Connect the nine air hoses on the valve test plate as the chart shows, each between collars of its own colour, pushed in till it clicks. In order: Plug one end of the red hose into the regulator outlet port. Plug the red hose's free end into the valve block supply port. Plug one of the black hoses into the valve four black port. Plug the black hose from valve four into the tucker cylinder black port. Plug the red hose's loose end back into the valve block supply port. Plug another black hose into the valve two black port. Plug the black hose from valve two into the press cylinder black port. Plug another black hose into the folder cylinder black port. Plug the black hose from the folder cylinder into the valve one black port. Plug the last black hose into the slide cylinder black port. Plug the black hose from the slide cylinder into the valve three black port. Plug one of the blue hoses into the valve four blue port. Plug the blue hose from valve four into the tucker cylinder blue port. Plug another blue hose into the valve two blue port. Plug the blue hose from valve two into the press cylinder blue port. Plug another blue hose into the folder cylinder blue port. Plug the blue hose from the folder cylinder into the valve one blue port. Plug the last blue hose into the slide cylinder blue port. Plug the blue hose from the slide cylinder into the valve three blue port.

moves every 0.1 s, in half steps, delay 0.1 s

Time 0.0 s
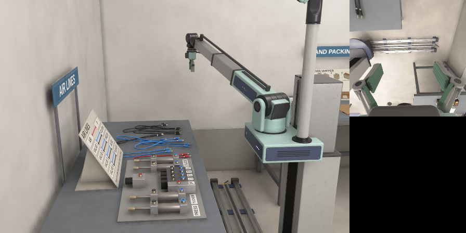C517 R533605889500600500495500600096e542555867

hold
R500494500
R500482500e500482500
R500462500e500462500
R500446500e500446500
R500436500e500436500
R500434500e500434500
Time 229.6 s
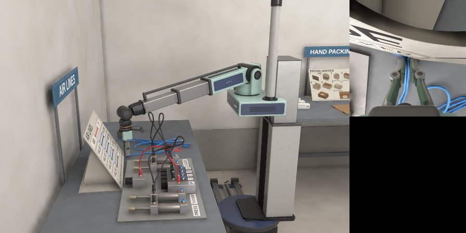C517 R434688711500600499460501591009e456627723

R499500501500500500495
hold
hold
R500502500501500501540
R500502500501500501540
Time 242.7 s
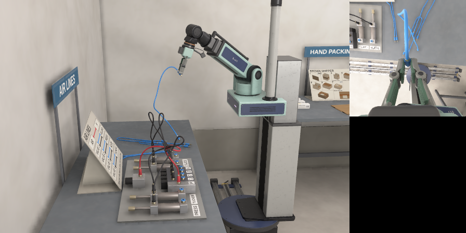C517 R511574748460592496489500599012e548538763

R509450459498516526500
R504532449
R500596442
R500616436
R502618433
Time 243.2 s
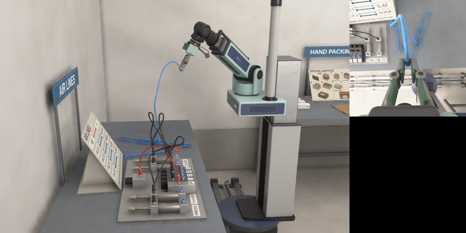C517 R511581738453588498495500600012e554544753

R501616429499500499500
R500612421499502499500
R499608414
R500604409
R503602407499500501500
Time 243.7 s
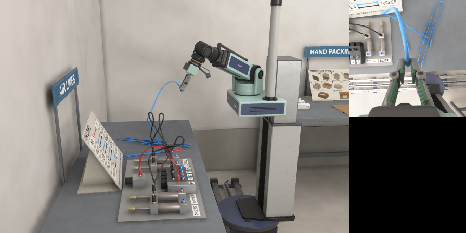C517 R511605721453588498496500600012e554563740

R507598405499500504500
R511596403499500507500
R515592399499500510500
R518586396498498511500
R522580392499498513500
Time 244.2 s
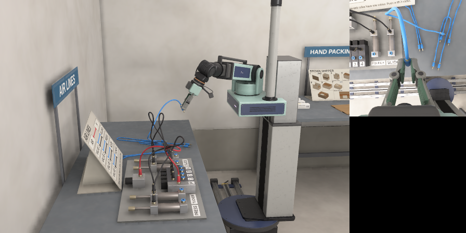C517 R514627698447585498496500600012e557580722

R522574389499498513500
R523570385498498514500
R522568383498500514500
R523568385499498516500
R523568385499498516500
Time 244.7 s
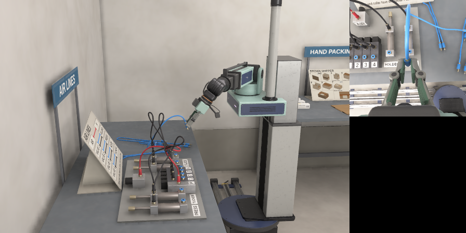C517 R519642674438578497495500600012e564596700

R519570383499498516500
R512570385499498516500
R499576387499500516500
R486578396499500513500
R465574412499498510500
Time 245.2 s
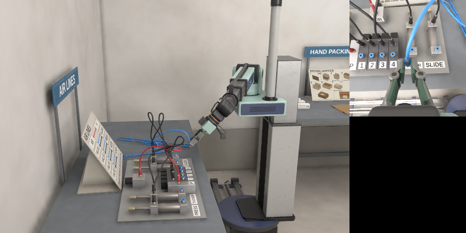C517 R520656652430572496495500600012e569613677

R447566434499498507500
R441550461
R447536480
R464520494
hold
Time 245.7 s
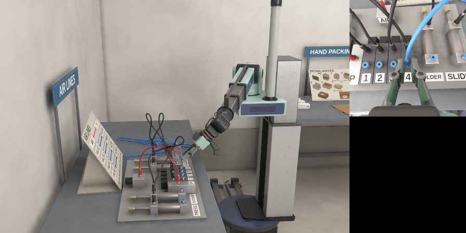C517 R510667643428569496494501600012e560623668

hold
hold
hold
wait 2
R500502500
hold
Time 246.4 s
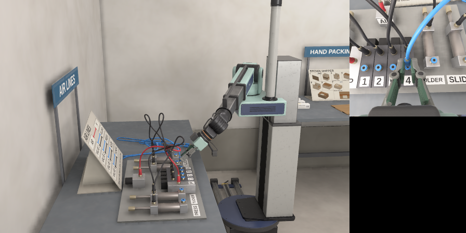C517 R509667643428569495494501600012e559623668

hold
hold
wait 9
R503506500502500504500
R504512498502500507500
R504514498
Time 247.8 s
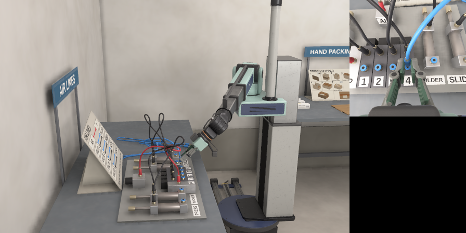C517 R510669643427568496494500600012e560625668

R501510499
R500510500
R500512500
R500514500
R500514500
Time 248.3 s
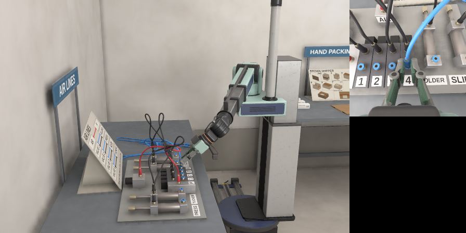C517 R510671642426567496494500600012e561628668

hold
hold
hold
hold
hold
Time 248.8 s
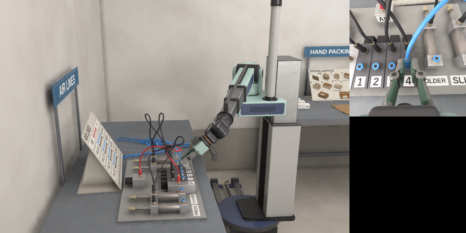C517 R510672642426567496494500600012e561629668

hold
R501512501
R501520501
R501524501
R500526500
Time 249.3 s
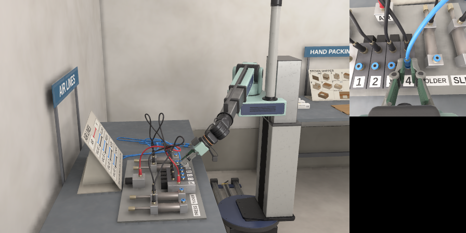C517 R510673643425566495494500600012e561630668

R500528500
R500528500
hold
hold
R500508500
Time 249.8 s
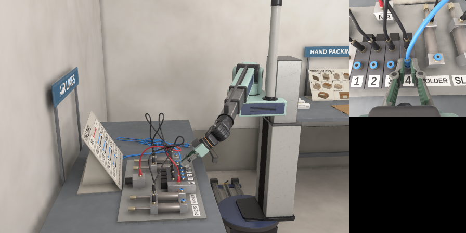C517 R510674643424565495494500600012e562632668

R499498499
R497496500
hold
R499496501
hold
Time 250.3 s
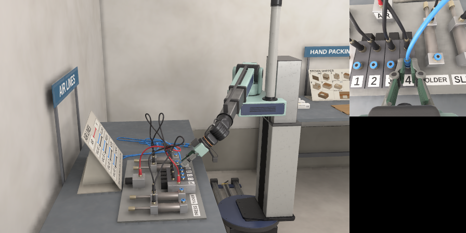C517 R510674643426567496494500600012e561630668

R500496500
hold
hold
R500500500
R500500500500500500515
R500500500500500500513
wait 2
R510492504
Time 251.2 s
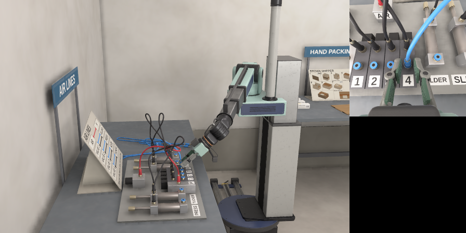C517 R510674642426568496494500600025e561630668

R529472508499498499500
R543454521500490494500
R547444544502480486500
R536446564504470479500
R521456577505464474500
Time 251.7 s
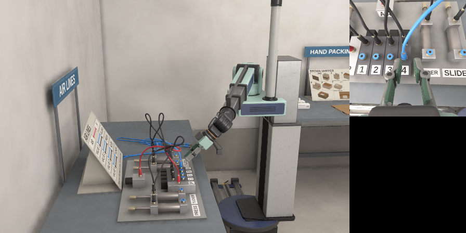C517 R517665649432572490485499599025e565620677

R505468579506462473500
R495476581508462471500
R488482580509462473500
R485486580511462474500
R484490578512462476500
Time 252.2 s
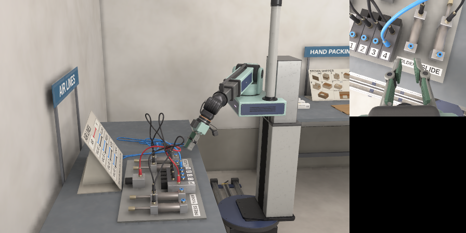C517 R516660666452585478458500591025e556609700

R481494578515462476500
R480500580515462476500
R478502581516462477500
R477506583518462478500
R476508581521462478500
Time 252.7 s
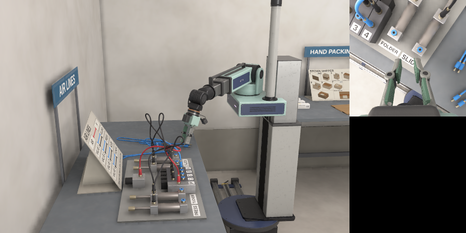C517 R511660685476595479432500574025e542604715

R474512580522462480500
R473514579522462480500
R474516577523462481500
R473516576525462482500
R471518572525464485500
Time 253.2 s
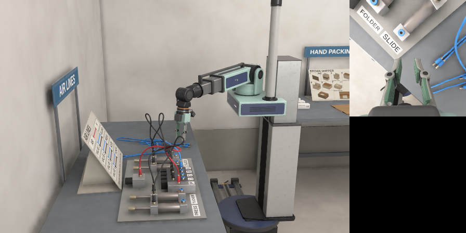C517 R506663702495599491414500552025e528604723

R470518570526464486500
R469520567528464488500
R469520565531464488500
R468522563531464491500
R468522560532466492500
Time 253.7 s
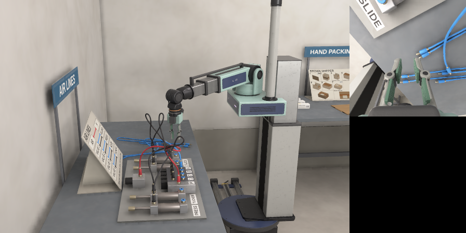C517 R500667714503600509404500529025e517608725

R469522559534466493500
R468522558534466493500
R466520553534466496500
R465520549532466498500
R463520545535468500500
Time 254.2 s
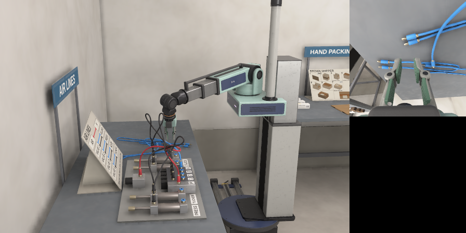C517 R492671726501594533400500504025e511614723

R462520541537468502500
R457516534538470503500
R453514527538472503500
R448512517538474506500
R446510507537478507500
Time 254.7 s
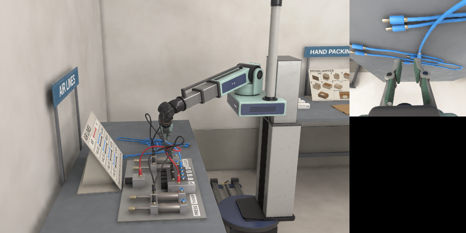C517 R483675733490582557402500482025e508624717

R452514504531484508500
R461522507523488505500
R475524509514494502500
R487516507
R494506503503498503500
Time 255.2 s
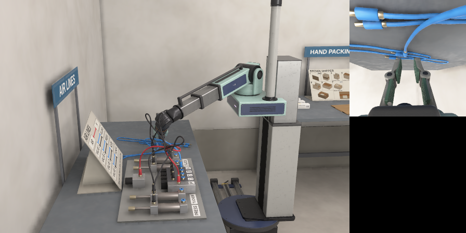C517 R475679735482571568403500474025e504633712

hold
hold
hold
R498504523500504500500
R497508547501506499500
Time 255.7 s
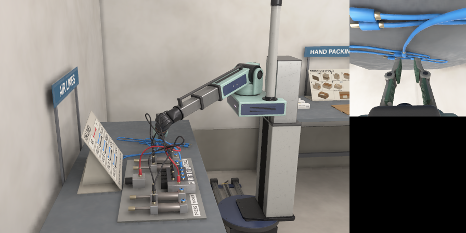C517 R475679736481570568404499474025e504633712

R495512567503508500500
R494512568503508500500
R496510548
hold
hold
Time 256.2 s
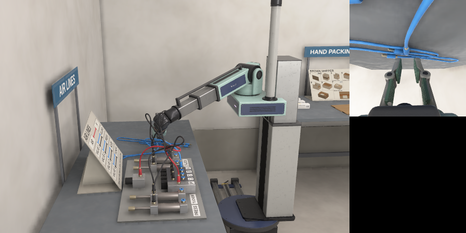C517 R474681747484570570402500478025e502635722

hold
R501500496500502500495
R503502494
R503506494501502501500
R501512499
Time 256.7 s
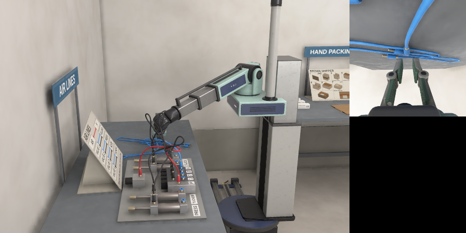C517 R474682746485569570402500479020e502636721

R500518500
R500522500
R500522500
R500518500
hold
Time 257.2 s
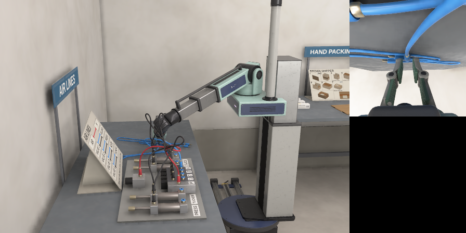C517 R474686746485569571402499479020e502639721

hold
hold
R500500500500500500480
hold
hold
hold
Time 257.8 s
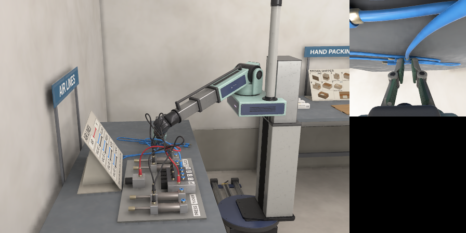C517 R474686746485569571402499479012e502640721

hold
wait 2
R501472501499500499500
R507444504494500497500
R524416509484504496500
R544408514473506497500
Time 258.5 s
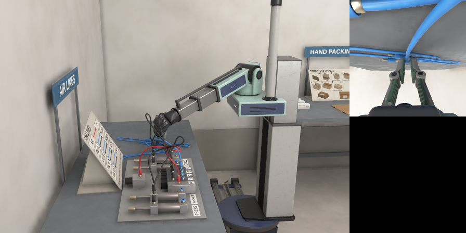C517 R475681747485570569402500479011e503632723

R561422508463510495500
R569444497459514494500
R571462471457518493500
R571468446459524494500
R567470417460528496500
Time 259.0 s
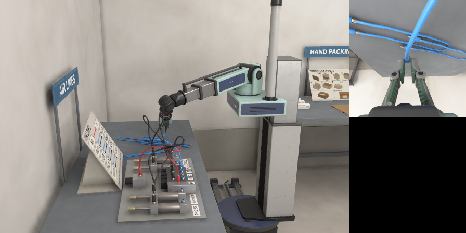C517 R488667746494587549401499489011e513612733

R565472396463532498500
R562474379463532501500
R558478371465534502500
R557482367466534504500
R553488365468536505500
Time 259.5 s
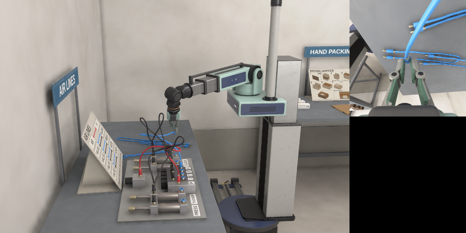C517 R502661723502597524401499512011e521604724

R553492363468536505500
R553492363468536508500
R551494361468536511500
R548496361469536512500
R545500361468536514500
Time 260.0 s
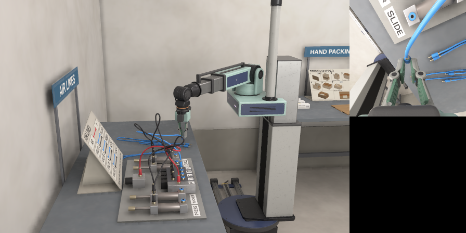C517 R513659694499600501407499538011e532601711

R545500361469536515500
R543500361471536516500
R541498360475536518500
R537498359475536518500
R534498359477536519500
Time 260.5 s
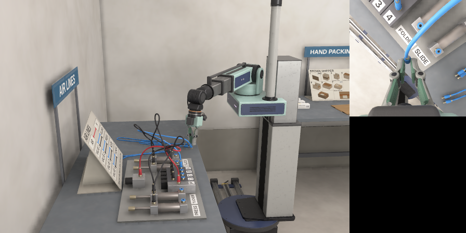C517 R523658665486597483421499561011e546602693

R531496359478536520500
R528496359479536522500
R526494359481536523500
R523496359481534523500
R517496359482534525500
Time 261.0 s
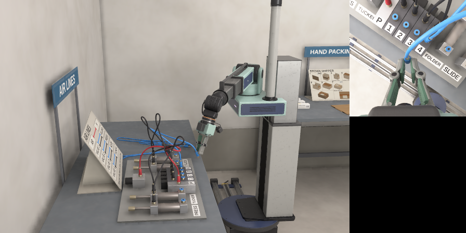C517 R529658635465590475440499580011e560605669

R510498358485534524500
R499504359487536526500
R485512362487538526500
R461524372488536527500
R439534387491534524500
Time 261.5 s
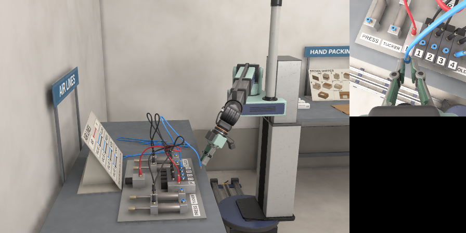C517 R529658605443579478464500593011e569612638

R420544413495528520500
R413546437496520516500
R422540463497512509500
R440530479
R463518490499502501500
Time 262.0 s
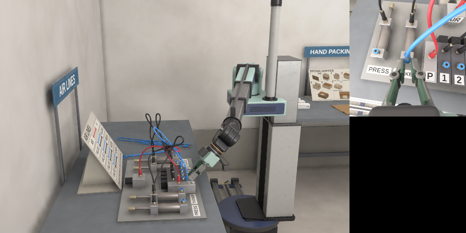C517 R513667589431571486480500598011e559624620

hold
hold
hold
hold
hold
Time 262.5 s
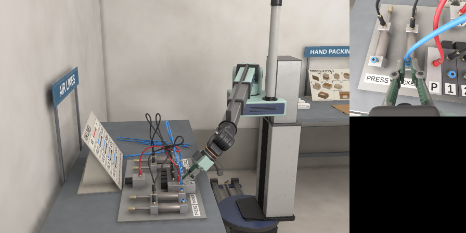C517 R510669588431571486481500598011e557625619

R500500500
hold
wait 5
R499504501500500503500
R499510501
R499514501500500503500
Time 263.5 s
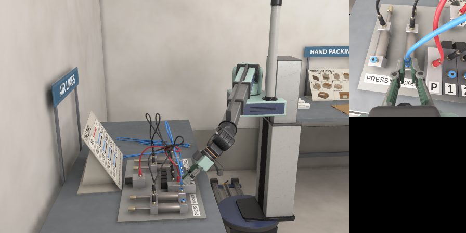C517 R510669588430570486481500598011e557626620

R500514500
R500514500
R500514500
R500512500
R499512499500500500500
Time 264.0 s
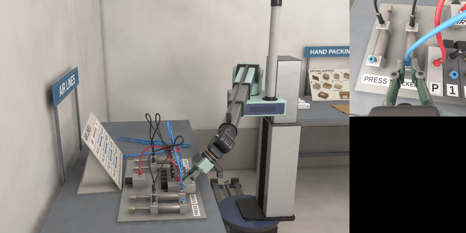C517 R510671588429569486480500598011e558628620

hold
R497506500
hold
hold
R499512501
R500520500
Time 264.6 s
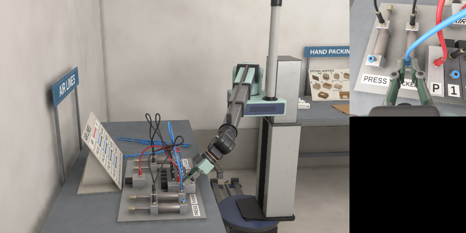C517 R510672588429569486480500598011e558629620

R500526500
R500526500
R497526500
R497528500
hold
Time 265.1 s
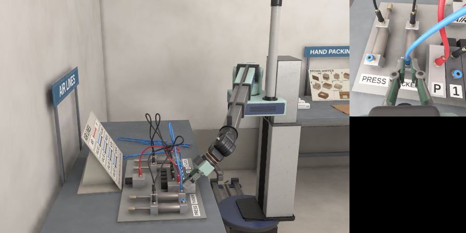C517 R510674588428568485480500598011e558632620

R497518500
R497508500
R497496500
R497494500
hold
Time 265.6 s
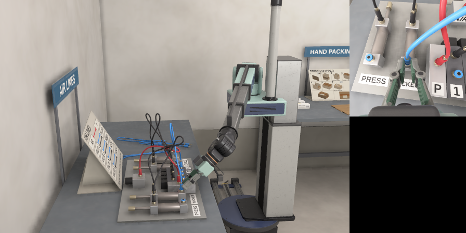C517 R510674588429569486480500598011e558631620

hold
R499498501
R499500501499500501515
R499500501499500501513
hold
hold
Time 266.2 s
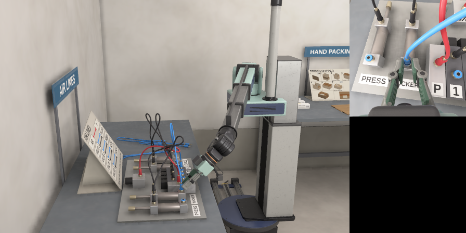C517 R510674588429569486480500598025e557630620

R506498500
R523482505501500499500
R544466514
R570452536501504493500
R585452561502506486500
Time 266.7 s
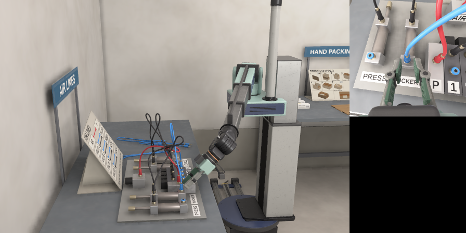C517 R516670590430570486481500598025e563626622

R585458588504510479500
R574468608505510474500
R552480626505510472500
R534488636503510470500
R517492640505510469500
